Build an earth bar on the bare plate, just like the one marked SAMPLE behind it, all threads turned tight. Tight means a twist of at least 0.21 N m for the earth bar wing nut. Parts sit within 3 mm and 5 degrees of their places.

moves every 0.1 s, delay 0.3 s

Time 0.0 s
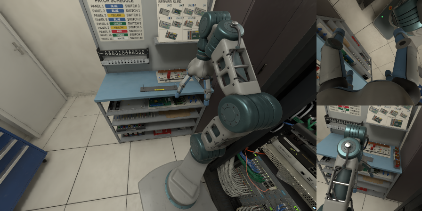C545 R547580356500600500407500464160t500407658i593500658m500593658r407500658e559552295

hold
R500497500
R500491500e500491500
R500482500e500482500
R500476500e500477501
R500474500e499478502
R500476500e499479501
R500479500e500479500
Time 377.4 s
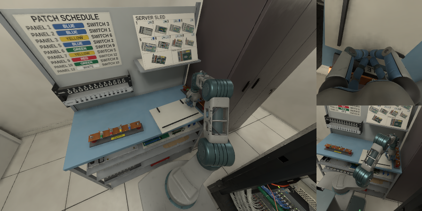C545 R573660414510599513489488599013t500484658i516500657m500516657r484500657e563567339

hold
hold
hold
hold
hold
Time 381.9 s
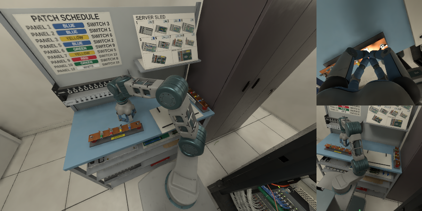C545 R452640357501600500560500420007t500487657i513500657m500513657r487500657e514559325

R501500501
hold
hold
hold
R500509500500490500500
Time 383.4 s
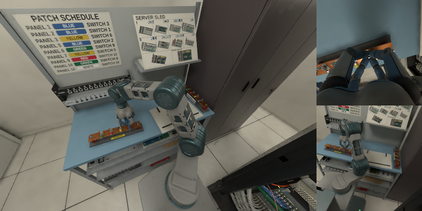C545 R452647357500600500573500431007t500487657i513500657m500513657r487500656e513561326

Rt500501500i497500499m500498499r502500499
Rt500499500i500500499m500500501r501500500
Rt500498500i502500500m500502500r498500500
Rt500496500i504500500m500504500r496500500
Rr496500500
hold
Ri502500500m500502500
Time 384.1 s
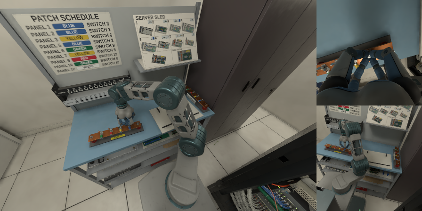C545 R452647357500600500573500431009t500486657i514500657m500514657r486500657e513561326

Rt500499500m500502500r499500500
R500499500t500499500i502500500r499500500
R500498500
R500498500500513500500r499500501
R500499500500536500500t500499501r499500501e501502500
R500500500500553500500
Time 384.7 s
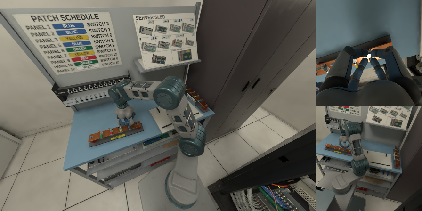C545 R452647357500600500573500431018t500482657i519500657m500518657r482500657e513561326

R501500500500559500500t500499500
R500500501500560500500m500501501
R500500501500560500500
R500500501500560500500
R500500501500560500500r500500499
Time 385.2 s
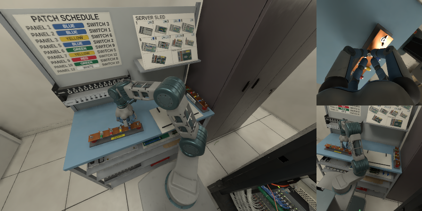C545 R452647357500600500504500400019t500481658i520500657m500519657r480500658e513561326

R501500501500560500500e500503501
R501501500500560500500i499500500
R501500500500560500500
R499501499500560500500r502500499
R499501499500559500500i498500500
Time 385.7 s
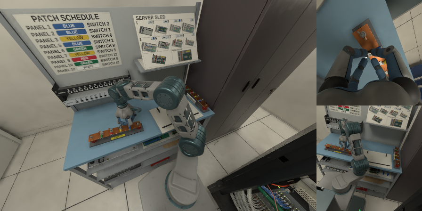C545 R452647358500600500412500452021t500480657i521500657m500520658r480500657e513561326

R500500500500559501500
R499500501500560501500i498500500r503500500
R499500501500560500500
R499501501500560500500i497500499e500501500
R500501500500560500500
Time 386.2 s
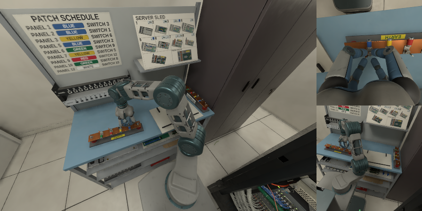C545 R452647357500600500417500556021t500480657i521500658m500520658r479500657e513560326

R501500500500560500500
R500500501500560500500
R500500501500560500500
R501500500500560501500e502501500
R501500500500559500500i499500499
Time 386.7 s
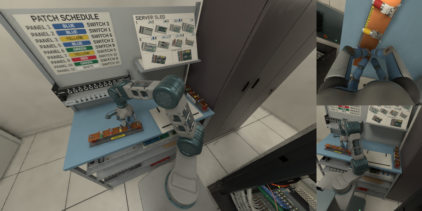C545 R452647357500600500512500599021t500480657i519500658m500520658r481500658e513560326

R501500500500559500500r500500499
R500500500500560500500
R500500500500560500500
R500497500500537500500
R500491500500497500500
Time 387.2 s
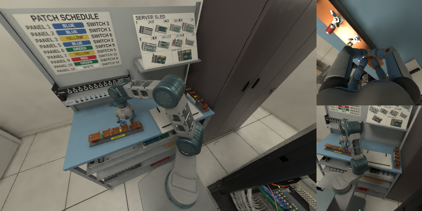C545 R452647357500600500594500534021t500480657i519500657m500520658r481500657e513559326

R500490500500464500500i500500499
R500494500500447500500i501500500
R500499500500441500500i501500501r500500501e503503500
R500500500500440500500
R500500500500439500500
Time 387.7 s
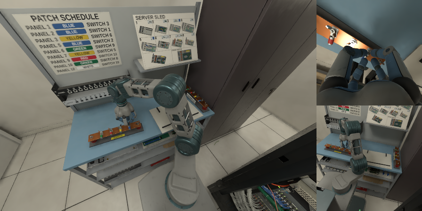C545 R452644357500600500597500526021t500480657i518500656m500520658r481500657e513558326

R499500500500439500500
R500500500500439500500
R501500500500439500500
R500500500500439500500
R499500500500439500500
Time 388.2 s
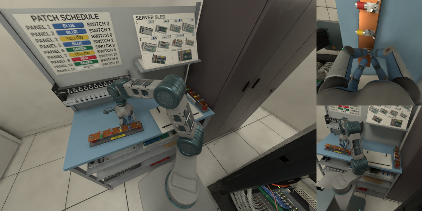C545 R452644357500600500520500598021t500480657i519500658m500520658r481500658e514559326

R500500500500439500500e501505501
R500500500500439500500
R501500500500439500500
R500500500500439500500
R500500500500440500500
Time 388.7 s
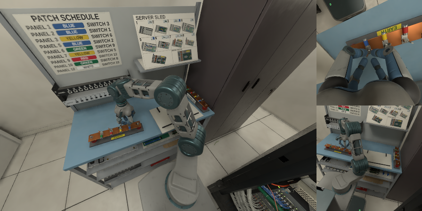C545 R452644357500600500420500560021t500480657i519500658m500520658r481500658e514560326

R500500500500440500500
R500500499500439500500
R500500499500439500500
R500500500501439500500
R500500500501439500500
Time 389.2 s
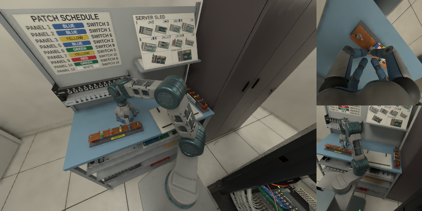C545 R452644357500600499417499445021t500480657i519500658m500520658r481500658e514560326

R500503500500448500500
R500509500500466500500e499504501
R500511500500495500500e499505501
R500506500500530500500e499503501
R500501500500553500500
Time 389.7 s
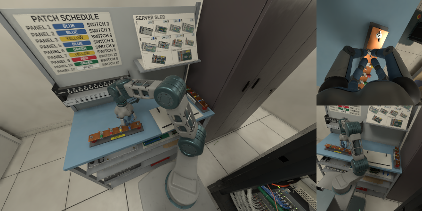C545 R452645357500600500493500400021t500480657i519500658m500520658r481500658e514560326

R500500500500560500500
R500500500500561500500
R500501501500561500500
R500501501500561500500m500499500
R500500501500561500500m500499499e501502500
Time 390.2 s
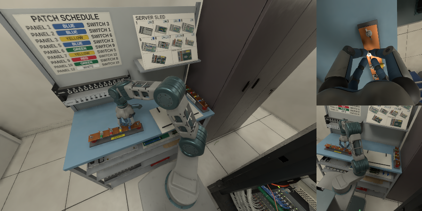C545 R452647357500600500423500436021t500480657i519500658m500520658r481500658e513560326

R500500501500561500500
R500500501500562500500
R500501500499562500500
R500500500500561500500
R501500501500561500500
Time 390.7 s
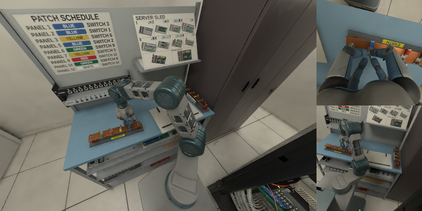C545 R451647357500600500405500531021t500480657i519500658m500520657r481500658e513561326

R500500500500561500500
R500500500500561500500e501503500
R500500500500561500500t500501500m500499500
R501500500500561500500
R500500500500560500500t500502500
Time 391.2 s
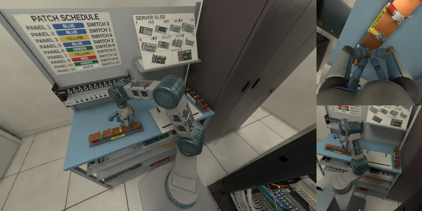C545 R452647357500600500487500599021t500480657i519500658m500520657r481500658e513560326

R500500500500560500500
R500501500500561500500
R500501501500561500500
R500500501500561500500
R500497501500539500500
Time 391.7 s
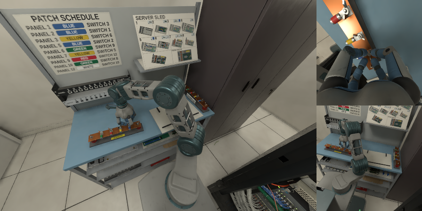C545 R452647357500600500583500555021t500480658i519500658m500520657r481500658e513560326

R500492500500498500500
R501490500501478500500t500502499
R500494500501484500500t500500499m500501500
R500499500500495500500t500499500
hold
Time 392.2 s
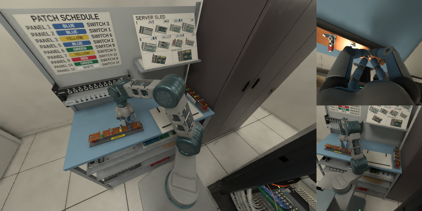C545 R452645357500600500600500504019t500481658i519500658m500519657r481500658e513559326

R500500500
R500499499500487500500
R500499500500463500500
R500500500500445500500e501505501
R500500500500440500500
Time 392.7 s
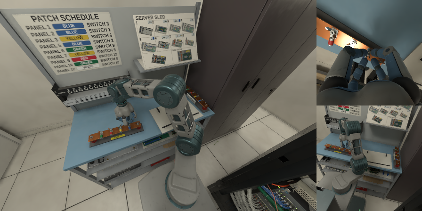C545 R452644357500600500599500515020t500481657i519500658m500520657r481500658e513558326

R500500500500439500500
R499500500500439500500
R500500500500439500500
R501500500500439500500
R500500500500439500500
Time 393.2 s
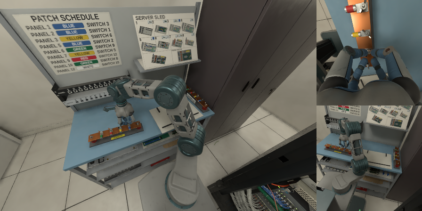C545 R452644357500600500541500591020t500481657i519500658m500520657r481500658e514559326

R499500500500439500500
R500500500500439500500
R501500500500439500500
R500500500500440500500e500504501
R500500500500440499500
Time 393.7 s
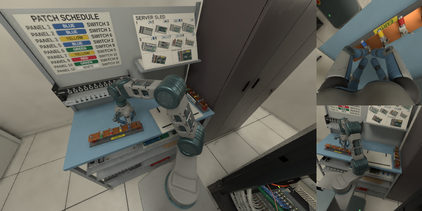C545 R452644357500600500435500576020t500481657i519500658m500520657r481500658e514559326

R500499500500439500500
R500500500500439500500
R500500500500439500500
R500500500500439500500
R500500500500439500500
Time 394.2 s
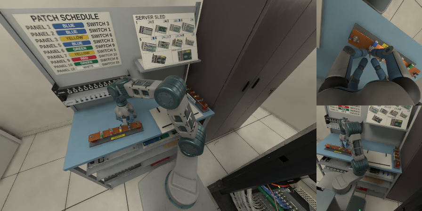C545 R452643357500600500403500475020t500481657i519500658m500520657r481500658e514560326

R500500500500439500500
R500503500501449500500
R500509500501465500500e499505500
R500511499500495500500
R500506500500530500500
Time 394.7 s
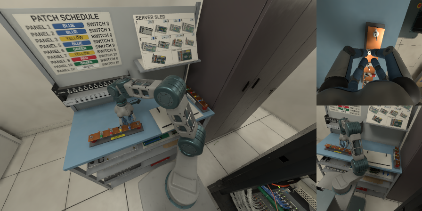C545 R452644357500600500479500402020t500481657i519500658m500520657r481500658e514560326

R500502500500553500500
R501501501500561500500
R501501501500562500500r500500499
R500501500500562500500
R500500500500561500500e501502500
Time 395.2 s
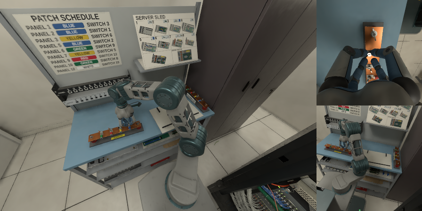C545 R452647357500600500449500414020t500481657i520500658m500520657r481500658e513561326

R500500500500561500500
R500500500500561500500
R500500500500561500500i499500499
R500500500500561500500
R500500501500561500500
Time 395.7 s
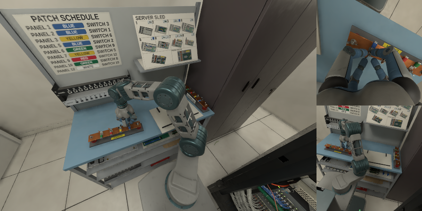C545 R452647357500600500402500520020t500481657i520500658m500520657r480500657e513561326

R500500501500561500500
R500500500500561501500r500500501
R500500501500561501500e501502501
R500500501500561500500
R500500500500561500500r501500500
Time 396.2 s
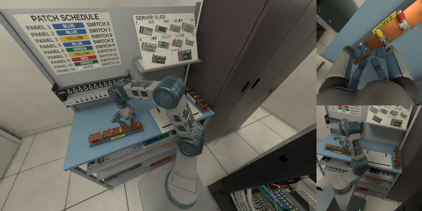C545 R452647357500600500465500594020t500481657i520500658m500520657r480500657e513560326

R500501500500561500500i498500499
R501501500500561500500
R500500500500561500500r501500499
R500500500500561500500e501502500
R500500500500561500500i498500500r502500499
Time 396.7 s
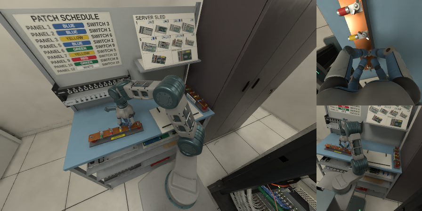C545 R452647357500600500569500572020t500481657i520500657m500520657r480500658e513560326

R501497500500538500500
R500491500500498500500
R500490500500464500500
R500494500500447500500i501500500
R500499500500441500500r499500500
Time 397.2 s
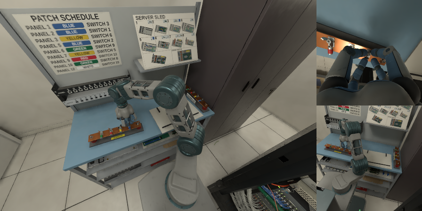C545 R452645357500600500600500499020t500481657i519500657m500520657r481500657e513559326

R500500500500439500500
R500500500500439500500
R500500500500439500500
R500500500500439500500
R500500500500439500500e500504501
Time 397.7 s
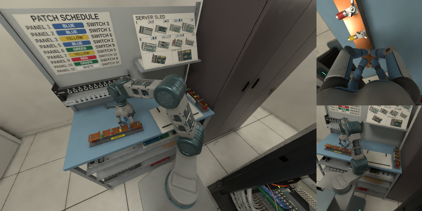C545 R452644357500600500560500580020t500481657i519500657m500520657r480500657e514559326

R500500500500439500500
R500500500500439500500
R500500500500439500500
R500500500500439500500
R500500500500439500500
